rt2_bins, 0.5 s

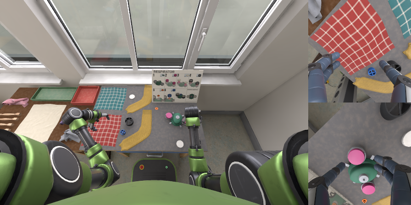R 456 -253 843, 0 0 -100, -85 52 0, 68, tips 0 -43 145, 12 42 146, -12 42 146. L 402 381 885, 0 0 -100, 71 -71 0, 93, tips 0 56 145, 12 -54 146, -12 -54 146. Base. Head 0 57. Camera 102 1 1633, 54 0 -84, 0 -100 0

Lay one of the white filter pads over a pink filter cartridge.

0 121 134 137 128 127 119 117 128 128 128 128 128 128 128 128 128 128 128 128 128 128 128 67 128 128 128 128 128 128 128 128 128 128 128 128 128 128
